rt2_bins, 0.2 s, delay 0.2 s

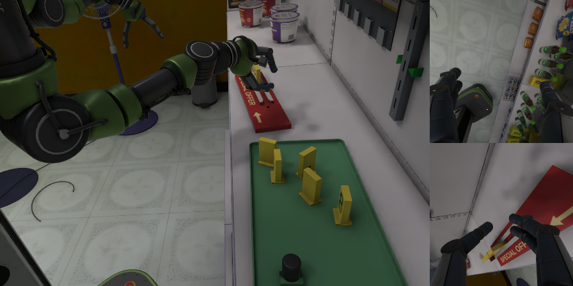R 624 -188 1077, 72 -12 -68, -69 -10 -72, 27, tips 0 -23 145, 12 21 147, -12 21 146. L 639 497 1054, 14 3 -99, 82 -56 10, 126, tips 0 75 145, 12 -74 147, -12 -74 147. Base. Camera 7 -724 1438, 50 65 -57, 75 -66 -10

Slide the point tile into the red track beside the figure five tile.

0 116 111 127 107 126 149 201 128 128 128 128 128 128 128 128 128 128 128 128 128 128 128 0 128 128 128 128 128 128 128 128 128 128 128 128
